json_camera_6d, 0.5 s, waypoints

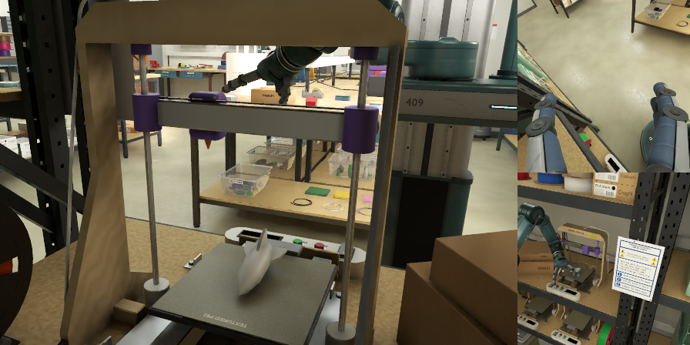R -5 -164 823, -44 28 85, 89 4 45, 106, tips 0 -63 122, 10 62 123, -10 62 123. Camera 345, 2 -96 -29
{"arm": {"position": [-0.005, -0.164, 0.823], "rotation": [-0.088, -0.960, 0.266, 0.892, 0.043, 0.450], "gripper": 0.106, "thumb": [0.000, -0.063, 0.122], "index": [0.010, 0.062, 0.123], "middle": [-0.010, 0.062, 0.123]}}

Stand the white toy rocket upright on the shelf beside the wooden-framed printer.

{"arm": {"position": [-0.021, -0.103, 0.775], "rotation": [0.214, -0.812, 0.542, 0.955, 0.057, -0.292], "gripper": 0.106, "thumb": [0.000, -0.063, 0.122], "index": [0.010, 0.062, 0.123], "middle": [-0.010, 0.062, 0.123]}}
